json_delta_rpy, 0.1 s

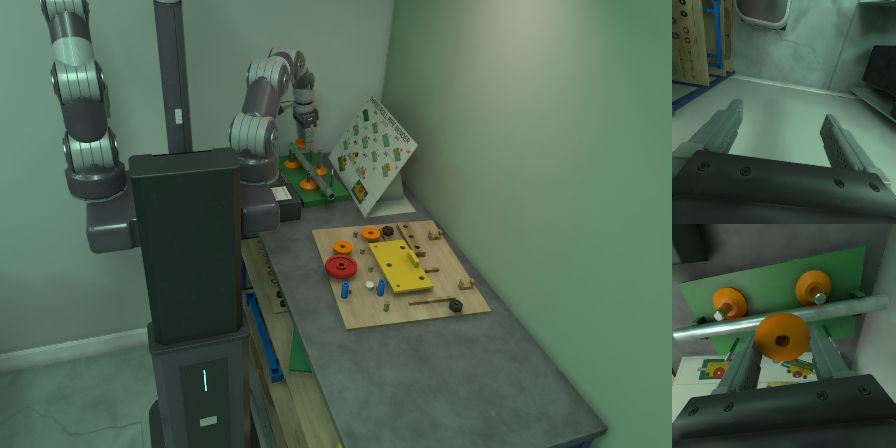R 506 -470 156, -1 -8 -100, 99 11 -2, 57. L 387 208 366, 0 0 -100, 0 100 0, 94. Base. Camera -1200 84 1082, 75 -31 -58, -33 -94 8

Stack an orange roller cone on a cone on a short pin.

{"right": {"position": {"x": 13.2, "y": 4.3, "z": -8.1}, "grip": 0.50}}
